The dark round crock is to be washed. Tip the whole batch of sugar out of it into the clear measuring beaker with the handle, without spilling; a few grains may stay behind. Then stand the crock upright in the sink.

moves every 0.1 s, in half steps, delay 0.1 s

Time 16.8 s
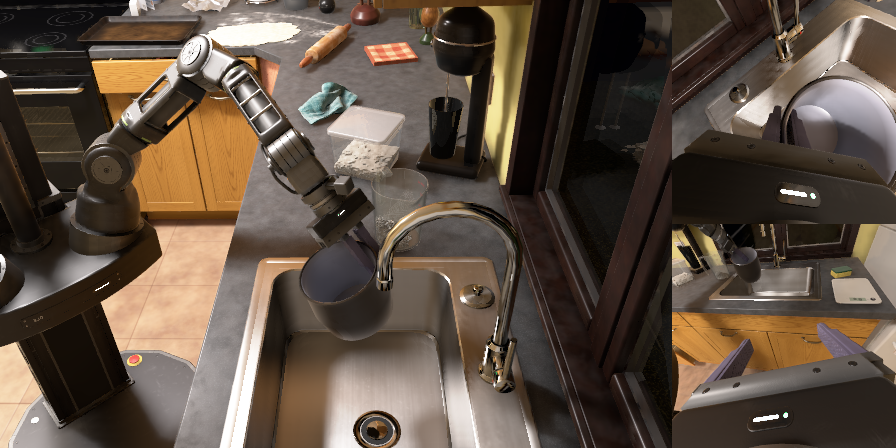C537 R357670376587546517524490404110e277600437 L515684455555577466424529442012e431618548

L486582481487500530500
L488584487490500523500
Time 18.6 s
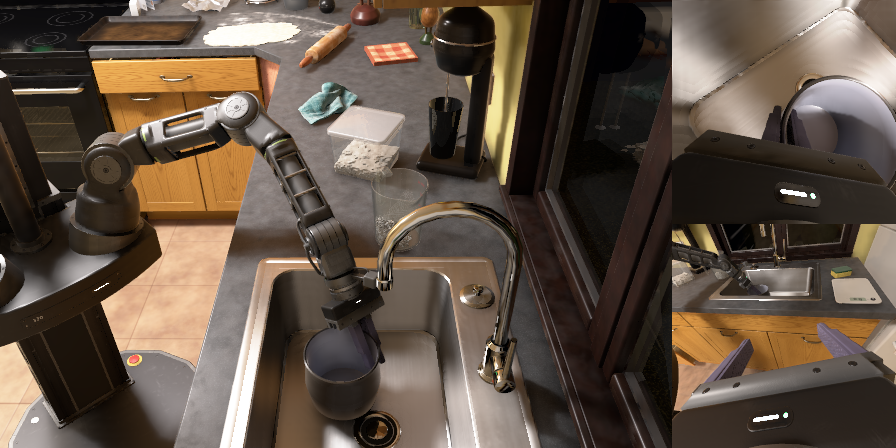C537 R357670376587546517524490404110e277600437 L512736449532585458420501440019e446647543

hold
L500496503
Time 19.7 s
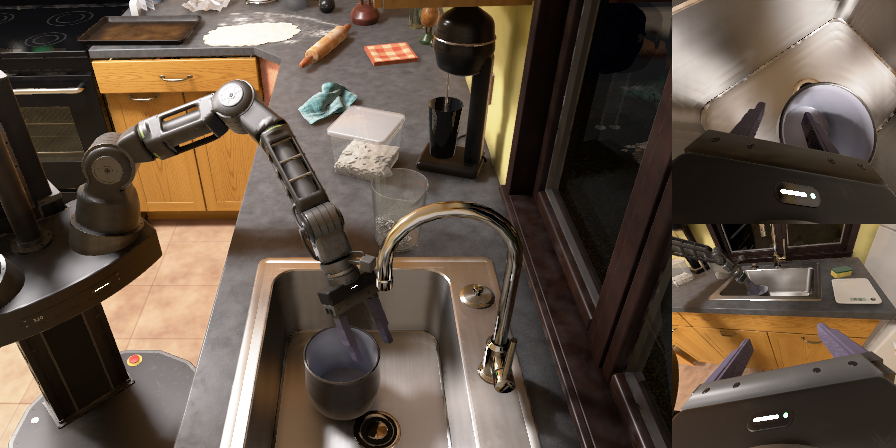C537 R357670376587546517524490404110e277600437 L510725451534584458420502440068e444639547

L486402518500500500533
L486414515
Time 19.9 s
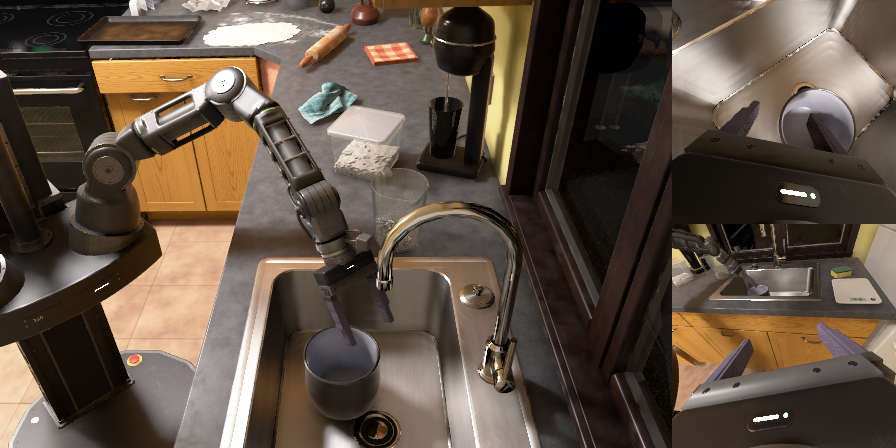C537 R357670376587546517524490404110e277600437 L509713453534584458420502440086e441633550

L490438510
L495460506
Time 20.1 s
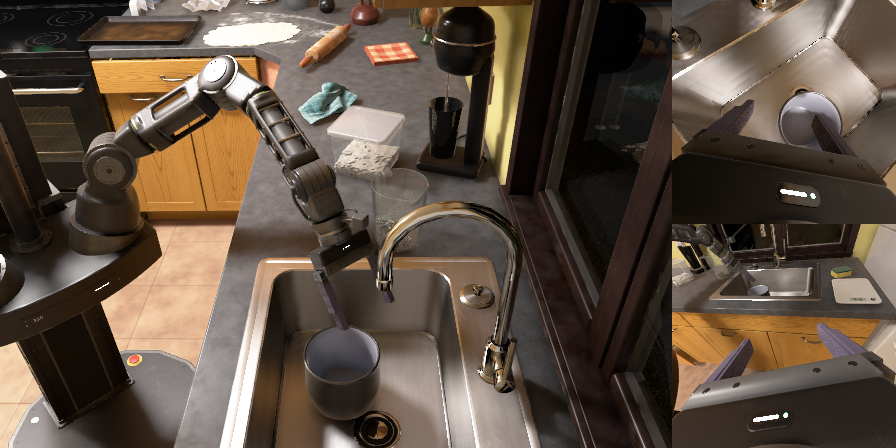C537 R357670376587546517524490404110e277600437 L508704455534584458420502440104e438628552

L498480504
L498494501
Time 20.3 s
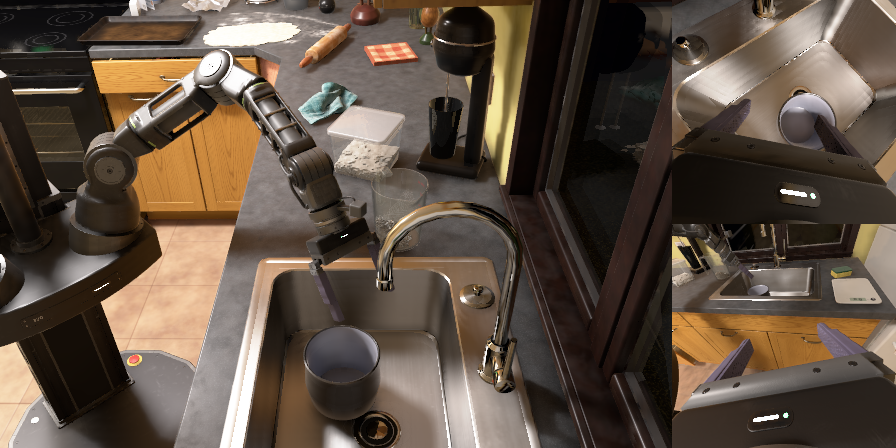C537 R357670376587546517524490404110e277600437 L507699455534584458420502440110e436626553

hold
L498498501
hold
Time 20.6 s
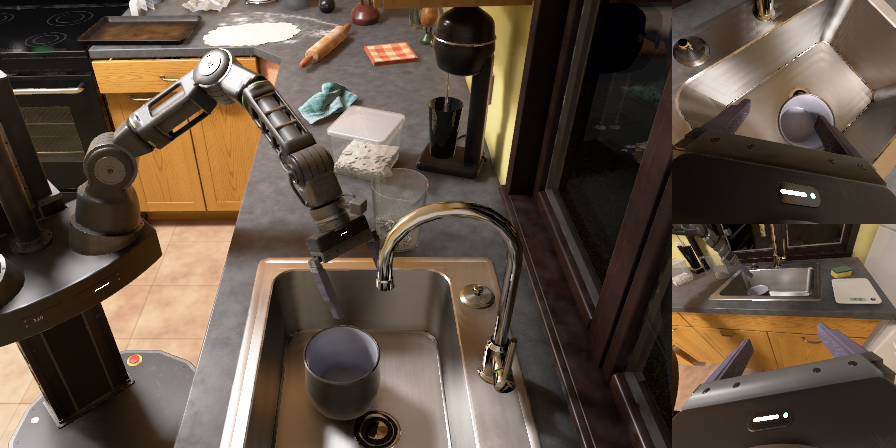C537 R357670376587546517524490404110e277600437 L507699455534584458420502440110e436626553

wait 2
L501500502
hold
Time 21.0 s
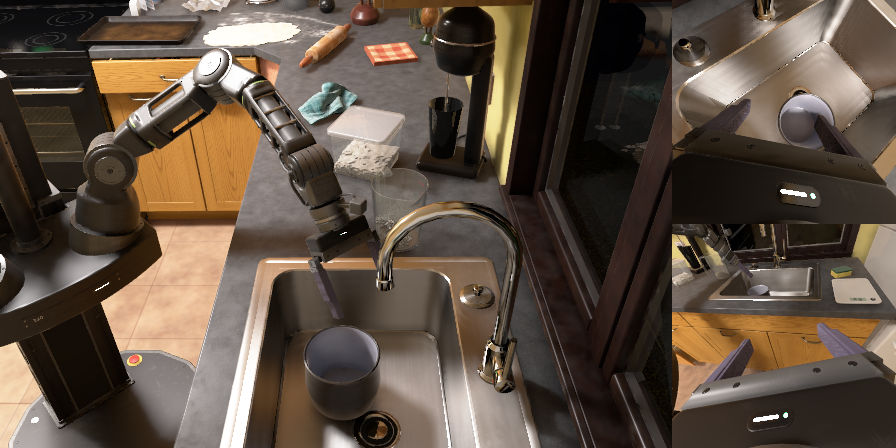C537 R357670376587546517524490404110e277600437 L507699455534584458420502440110e436626553

hold
hold
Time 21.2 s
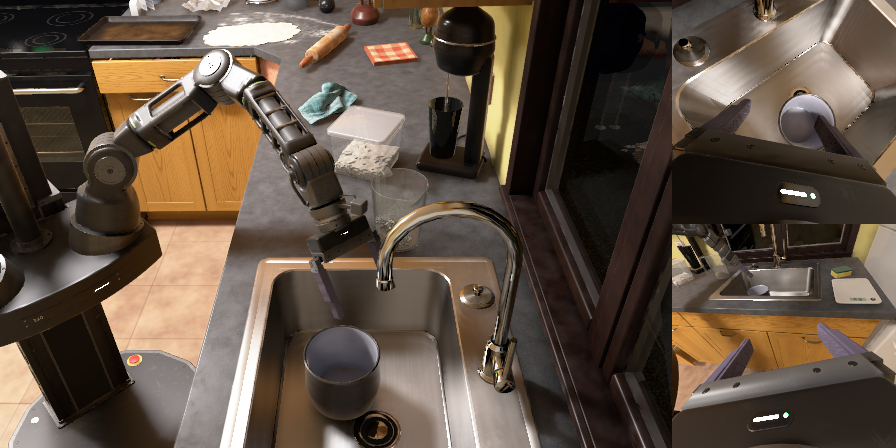C537 R357670376587546517524490404110e277600437 L507699455534584458420502440110e436626553

hold
hold
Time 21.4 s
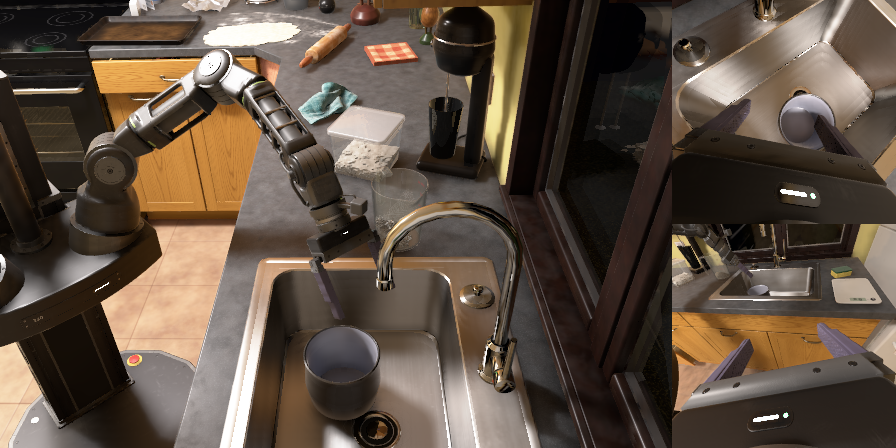C537 R357670376587546517524490404110e277600437 L507699455534584458420502440110e436626553

hold
hold
